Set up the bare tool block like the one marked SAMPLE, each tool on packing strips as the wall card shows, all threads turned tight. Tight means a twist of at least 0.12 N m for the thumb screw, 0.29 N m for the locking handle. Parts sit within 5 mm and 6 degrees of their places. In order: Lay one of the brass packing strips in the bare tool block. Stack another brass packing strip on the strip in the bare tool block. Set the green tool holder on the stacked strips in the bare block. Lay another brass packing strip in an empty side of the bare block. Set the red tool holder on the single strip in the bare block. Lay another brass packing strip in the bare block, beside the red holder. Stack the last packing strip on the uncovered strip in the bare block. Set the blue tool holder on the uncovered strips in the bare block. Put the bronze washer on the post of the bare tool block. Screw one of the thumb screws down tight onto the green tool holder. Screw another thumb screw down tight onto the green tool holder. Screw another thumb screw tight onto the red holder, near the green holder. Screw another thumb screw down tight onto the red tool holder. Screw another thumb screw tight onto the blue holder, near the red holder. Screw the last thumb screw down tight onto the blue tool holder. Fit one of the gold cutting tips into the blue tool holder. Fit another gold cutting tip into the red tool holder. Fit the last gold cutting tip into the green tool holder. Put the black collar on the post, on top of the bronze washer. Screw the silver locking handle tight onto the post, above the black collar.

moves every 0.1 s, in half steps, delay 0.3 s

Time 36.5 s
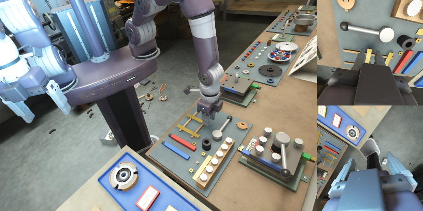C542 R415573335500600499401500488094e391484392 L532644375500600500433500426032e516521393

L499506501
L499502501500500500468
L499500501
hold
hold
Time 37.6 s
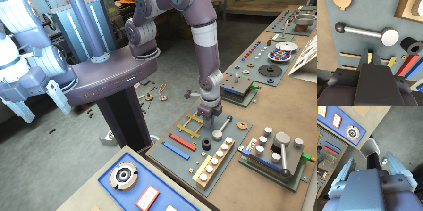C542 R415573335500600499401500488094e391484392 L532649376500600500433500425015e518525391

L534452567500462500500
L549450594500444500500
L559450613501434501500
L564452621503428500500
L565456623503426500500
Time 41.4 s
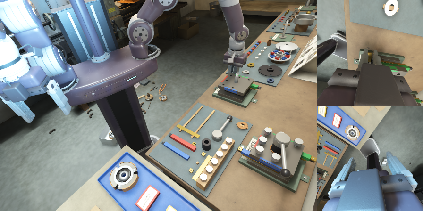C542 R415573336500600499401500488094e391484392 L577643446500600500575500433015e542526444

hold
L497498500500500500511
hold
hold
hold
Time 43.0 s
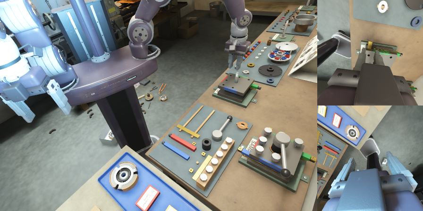C542 R415573336500600499401500488094e391484392 L575625443501600500572499430026e533512442

L415484409499548501500
L413496409499550501500
L411508411499548501500
L411516413499548501500
L408526416500548503500
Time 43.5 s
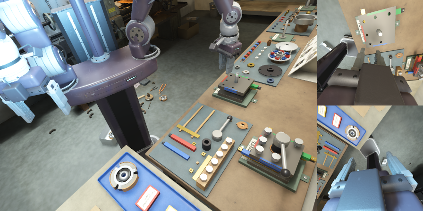C542 R415573336500600499401500488094e391484392 L557614420501600500540500408032e518500430

L407532415499548501500
Re500502500 L405540416499548501500e479518426
L404544420497550503500
L403546422497550503500
L402546425499548501500
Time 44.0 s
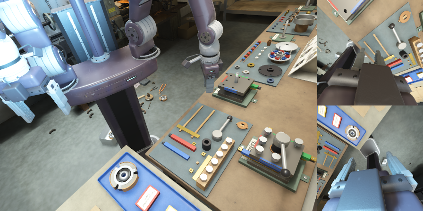C542 R415573336500600499401500488094e391484392 L533619396501600501496501400032e508500414

L402546430499546501500
L408544436497542503500
L420540446497536503500
L437536458499530501500
L458530474499520501500
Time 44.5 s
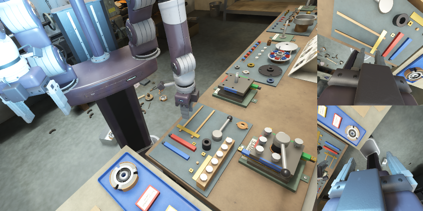C542 R415573335500600499401500488094e391484392 L508632375501600501453501411032e498508393

L473524487499512501500
L486512494
hold
L499500501
hold
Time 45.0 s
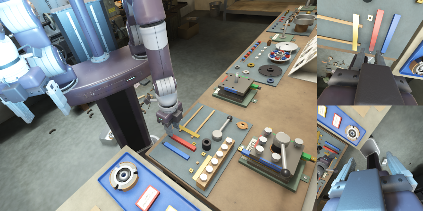C542 R415573335500600499401500488094e391484392 L494641365500600501434501425032e489516382

hold
hold
L500498503
L501498504
hold
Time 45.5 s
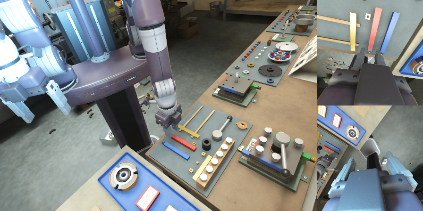C542 R415573335500600499401500488094e391484392 L493641365500600500434500425032e488517382

hold
hold
L499512501
L497524500
L497530500
L499526501
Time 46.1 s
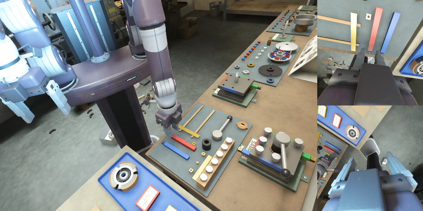C542 R415573335500600499401500488094e391484392 L493641365500600500434500425032e489516382

L500520503
L500514503
L500510503
L499504501499500501468
hold
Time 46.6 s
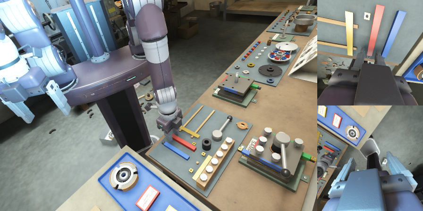C542 R415573335500600499401500488094e391484392 L493649365500600501434500425032e489523378

L500498500499500499500
hold
hold
L500498503500500500500
hold
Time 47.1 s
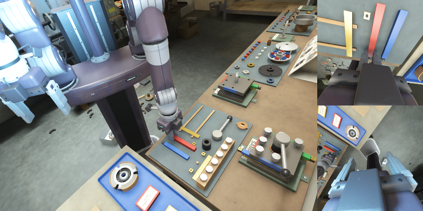C542 R415573335500600499401500488094e391484392 L493650365500600500434500425016e490524378

hold
L500480503
L503460503
L518444505499506499500
L538436511500514500500
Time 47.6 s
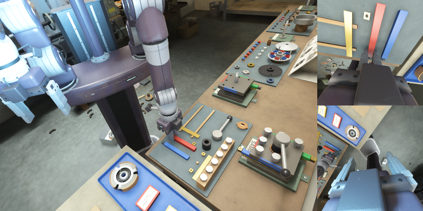C542 R415573335500600499401500488094e391484392 L493648365500600500434500425016e489523378

L576432521500526500500
L608434532500536500500
L625436543500542500500
L626440553501546499500
L620442562500548497500
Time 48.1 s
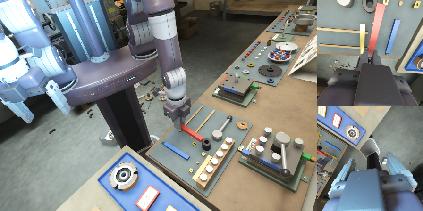C542 R415573335501600500401501488094e391484392 L505634368499600500424499435016e494512387

L612446567500548497500
L603452576500548497500
L597456581500548497500
L590464588500548497500
L584470594500548497500
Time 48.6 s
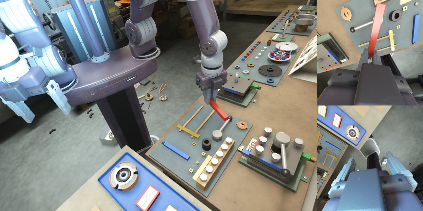C542 R415573335501600500401500488094e391484392 L536619383499600499404499473016e509503406

L574478603501548499500
L567486610501548499500
L559498616500548497500
L551508623500548497500
L541520624500546500500
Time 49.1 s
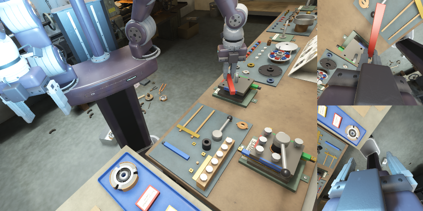C542 R415573335501600500401500488094e391484392 L560611412499600500402499522016e519500426

L533530621500544500500
L523544605500536497500
L515554585500528497500
L506560558501520499500
L504560535500512500500
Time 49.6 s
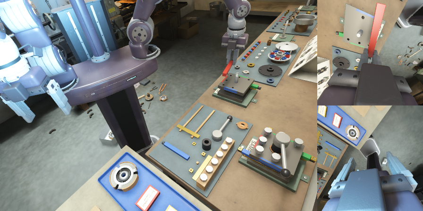C542 R416573336500600499401500488094e391484392 L571619443500600499419500558016e528507442

L500554517
L499544504
L497524500
hold
hold
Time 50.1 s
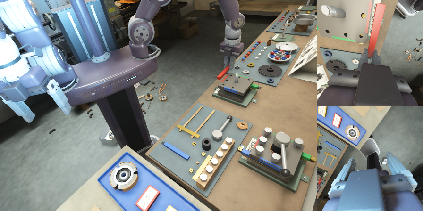C542 R415573336500600499401500488094e391484392 L572633452500600500425500566016e535516448

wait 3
L497496497
hold
L496496499
hold
hold
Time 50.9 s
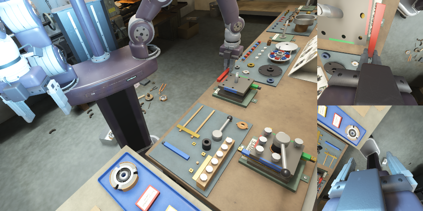C542 R415573336500600499401500488094e391484392 L572635452500600500425500566016e536518448

L499510501
L500524500500502500500
L499528496
L502522490
L509510483
L517500478
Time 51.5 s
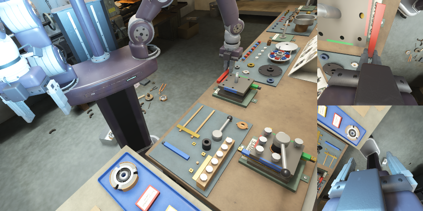C542 R415573336500600499401500488094e391484392 L572639452500600500426500567016e538521448

L519498479
L516500482
L510500490
L503500497
L499498499
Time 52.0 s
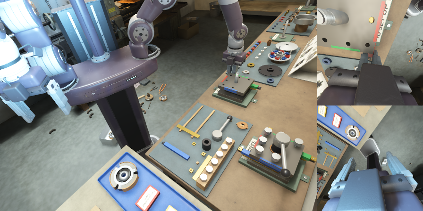C542 R415573336500600499401500488094e391484392 L576642447500600500426500567016e540524445

hold
hold
hold
L497498500500500500510
hold
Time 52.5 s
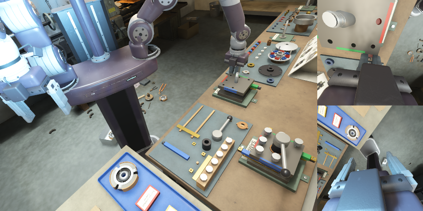C542 R415573336500600499401500488094e391484392 L578642446500600500426500567016e541525444

hold
hold
L499496501
L499480501
L497462500
L496446499
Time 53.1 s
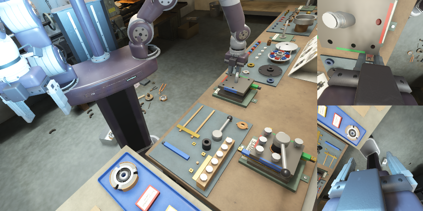C542 R415573336500600499401500488094e391484392 L577642446500600500426500567026e541525444

L496436499500498500500
L489430488500492500500
L479428473500486500500
L461434445501472501500
L443444424500458503506
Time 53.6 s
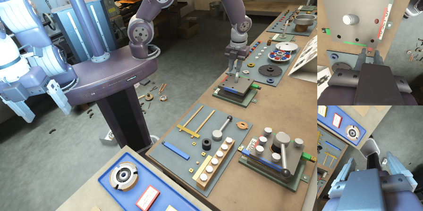C542 R415573336500600499401500488094e391484392 L577632446500600500425500566026e537518444

L431458408500450500500
L427474401500448500500
L426492400499446501500
L426506400499444501500
L427516401499446501500
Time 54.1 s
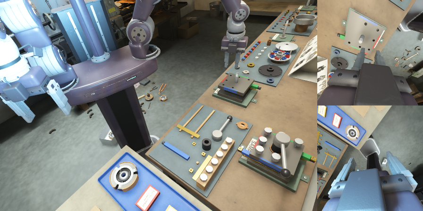C542 R415573336500600499401500488094e391484392 L566616430501600500409501542032e524504435

L427526398499446501500
L427534398499444501500
L426542400499444501500
L426546400497446500500
L426548400497446500500
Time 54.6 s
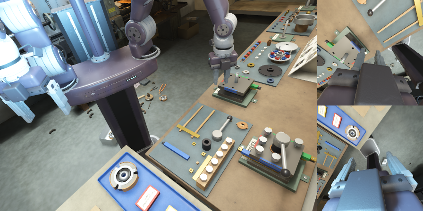C542 R415573336500600499401500488094e391484392 L548618403501600501400501493032e515501419

L428548405499448501500
L434548411499452501500
L445546425497460500500
L456540440497468500500
L470532460497478500500
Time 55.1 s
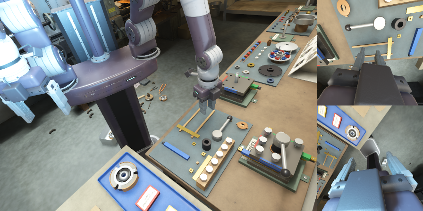C542 R415573335500600499401500488094e391484392 L529630376500600501416501446032e509510398

L481526477497486500500
L490514490
L496504499499498501500
hold
hold
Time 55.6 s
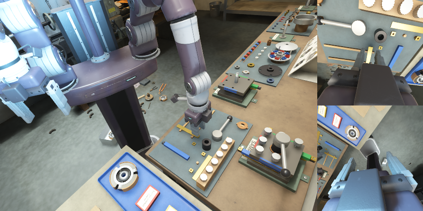C542 R415573335500600499401500488094e391484392 L519640361500600501433501426032e504519386

hold
hold
L500500503
hold
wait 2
L501510501
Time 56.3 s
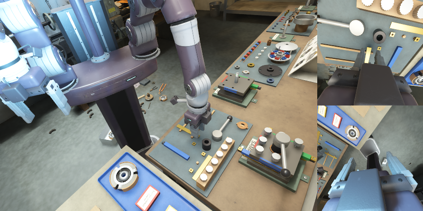C542 R415573335500600499401500488094e391484392 L519641361500600500433500425032e504520386

L503522503
L501526501
L501524501
L500518503
L499512501
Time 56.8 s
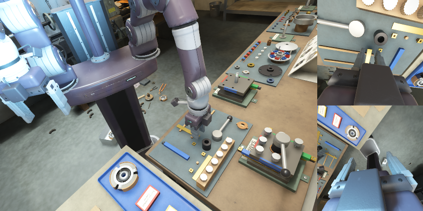C542 R415573335500600499401500488094e391484392 L519644361500600500433500425032e505522385

L499508501
L499504501500500500468
hold
hold
hold
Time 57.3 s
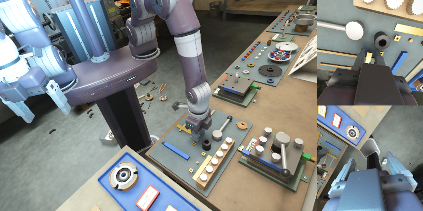C542 R415573335500600499401500488094e391484392 L519649361500600500433500425027e506526383

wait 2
L500486503
L500474503500496500500
L503468511500478500500
Re500502500 L509464524500456500500e505466517
L519462548500428500500
L527462568501406499500
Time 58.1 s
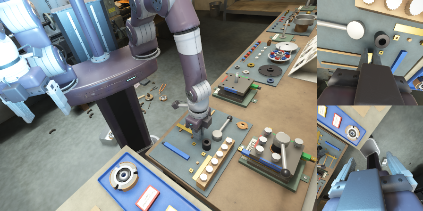C542 R415573335500600499401500488094e391484392 L519646361500600500434500425015e506524384

L532464580501398499500
L534464584501396499500
L534466587503394500500
L534468587503394500500
L534472587503396500500
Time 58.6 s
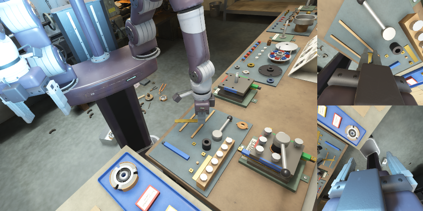C542 R415573335500600500401500488094e391484392 L526636377500600499507499400015e511512397

L534476587501396499500
L534480587501396499500
L534484587503396500500
L534490584503394500500
L531494578503394500500
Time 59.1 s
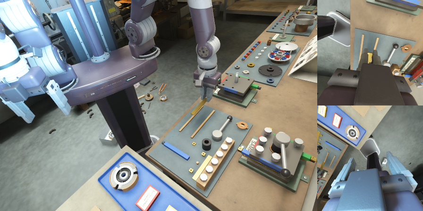C542 R415573335500600500401500488094e391484392 L535629400500600499587500451015e516505415

L526502564501396499500
L520508550501400499500
L513516534501418499500
L508524520503440500500
L503536509501468499500
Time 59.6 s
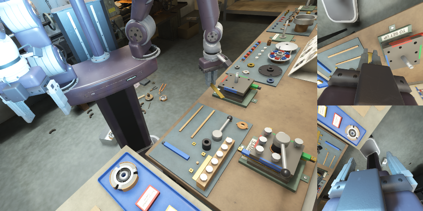C542 R415573336500600499401500488094e391484392 L543627419500600499593501536015e520504426

L500538503
L499524501
L497508500500500500500
hold
hold
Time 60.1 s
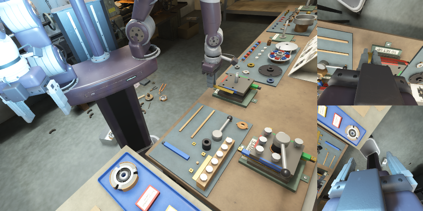C542 R415573336500600499401500488094e391484392 L545636424500600500567500574015e527511428

hold
hold
L501512496
L504528493
L504530496
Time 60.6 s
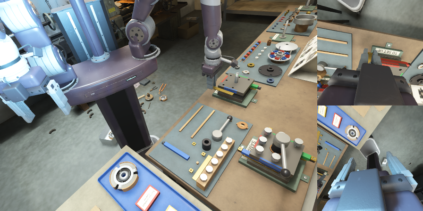C542 R415573336500600499401500488094e391484392 L545636424500600500567500575015e527512428

L507520502
L514510512
L519502520
L519500523
L517500520
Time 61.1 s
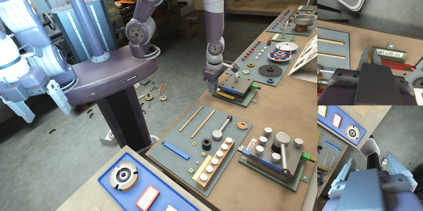C542 R415573335500600499401500488094e391484392 L547642423500600500567500574015e531517427

L510502513
L503502506
L499502501
hold
hold
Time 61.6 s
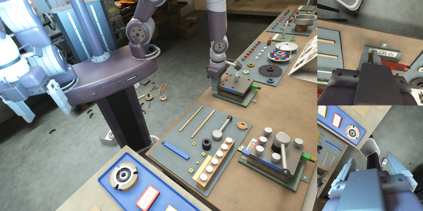C542 R415573336500600499401500488094e391484392 L551644428500600500567500574015e534519431

hold
hold
L499498501500500500511
hold
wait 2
L497486500
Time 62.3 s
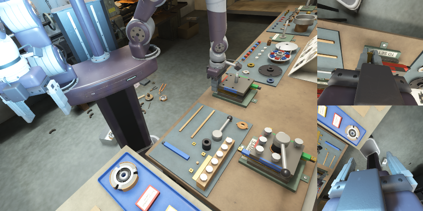C542 R415573336500600499401500488094e391484392 L551644428500600500567500574026e534519431

L497466500
L497450500
L497440500
L496442493501504501500
L493450479501510501500
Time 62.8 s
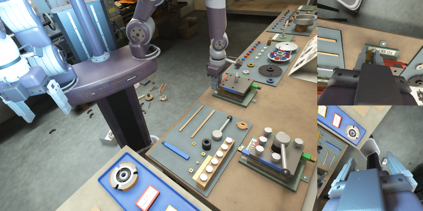C542 R416573336500600499401500488094e391484392 L551639428501600500567500575026e532516431

L487460454500524500500
L479470423499540501500
L472480402499552501506
L470488388499560501500
L468496383499562501500
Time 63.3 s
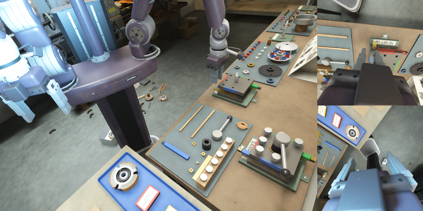C542 R415573336500600499401500488094e391484392 L549626421501600500576499565026e523505429

L468502383499562501500
L468506383497562500500
L467512382497562500500
L467518382499562501500
L468520383499562501500
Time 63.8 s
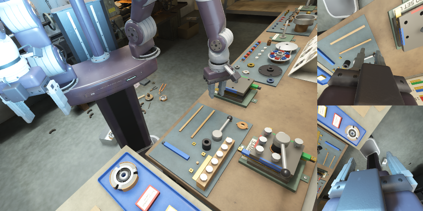C542 R415573335500600499401500488094e391484392 L542624391500600501599500516032e516505412

L468522386497560503500
L470524390496558501500
L472524405497552500500
L479522423497542500500
L484522443499530501500
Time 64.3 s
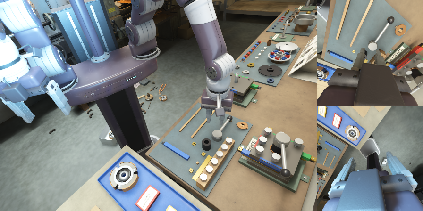C542 R415573335500600499401500488094e391484392 L534629359500600501592501461032e510514393

L489522463499520501500
L495518480497510500500
L497514494497504500500
L499510501
hold
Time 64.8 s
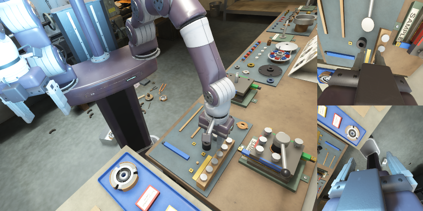C542 R415573335500600499401500488094e391484392 L530636343500600501576501435032e507524382

hold
hold
L499494501
L499490501500504500500
L499486501500522500500
L499486501500544500500
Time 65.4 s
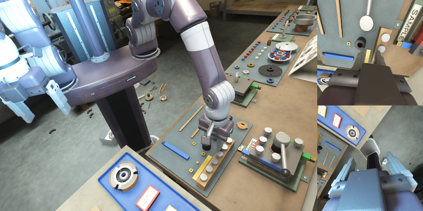C542 R415573335500600499401500488094e391484392 L529637342500600500575500434032e507526381

L499488501500572500500
L500490500499594501500
L500490500499604501500
L500492500500606500500
L497498500500606500500
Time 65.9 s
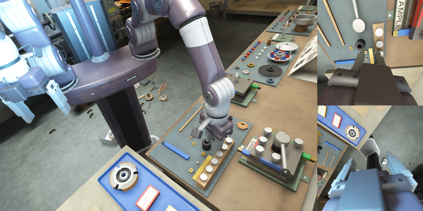C542 R415573335500600499401500488094e391484392 L529634342500600500542500409032e507524381

L497504500501602501500
L499510501501582501500
L499516501500560500500
L499526501500532500500
L499530501500510500500
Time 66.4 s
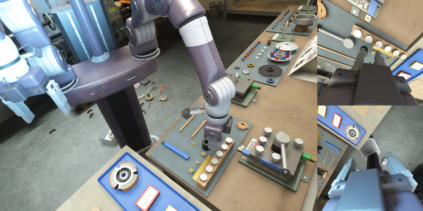C542 R415573335500600499401500488094e391484392 L529634342500600500451500413032e507524382

L500520500
L500506503
hold
hold
L499498501500500500468
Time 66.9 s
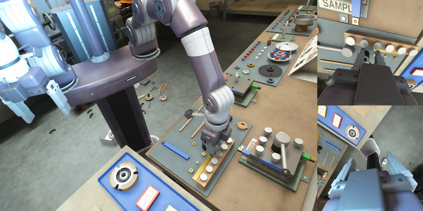C542 R415573335500600499401500488094e391484392 L529640342500600501434500425032e508529380

hold
hold
hold
L499500501
L497514503
